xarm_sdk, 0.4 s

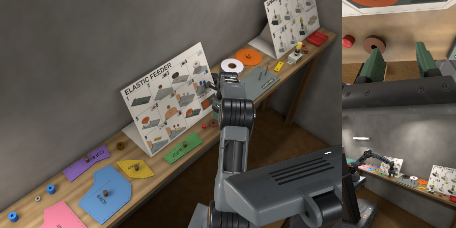R 224 -510 838, 0 1 -100, -28 -96 -1, 56. Base. Camera 54 438 1906, 26 -60 -75, -92 -40 0
arm.set_servo_cartesian([224.2, -510.4, 838.2, -179.7, 0.1, -16.2])
arm.set_gripper_position(506)
base.move(0.0, 0.0, 0.0)

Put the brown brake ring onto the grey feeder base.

arm.set_servo_cartesian([232.2, -494.6, 842.5, -179.7, 0.1, -0.6])
